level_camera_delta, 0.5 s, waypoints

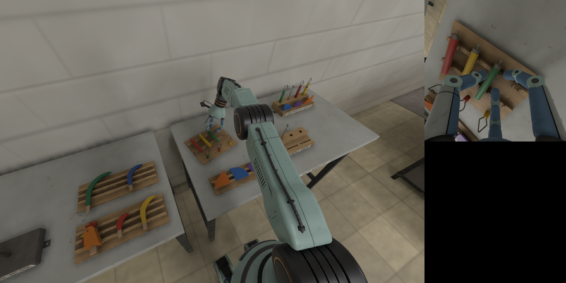R -4 668 660, -28 94 -20, 75 34 57, 36, tips 0 -26 147, 22 13 147, -23 13 146. Base. Camera 720, 0 76 65, 100 0 0

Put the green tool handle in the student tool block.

R494518497500500500499t500500500i500500500m500500500 B500500500
